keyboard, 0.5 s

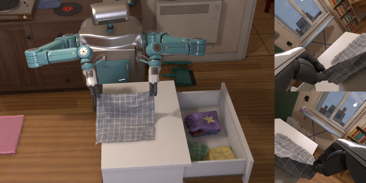R -222 1233 1425, 18 97 -14, 3 -15 -99, 0, tips 15 39 125, 21 50 126, 4 48 126. L 55 1234 1436, 0 99 -16, -4 16 99, 0, tips 15 -40 125, 22 -51 126, 4 -47 126. Base. Camera 1600, -1 65 76, 100 2 0

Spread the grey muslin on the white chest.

R> a1 f35 w38 i4 L> a1 f35 w37 i4
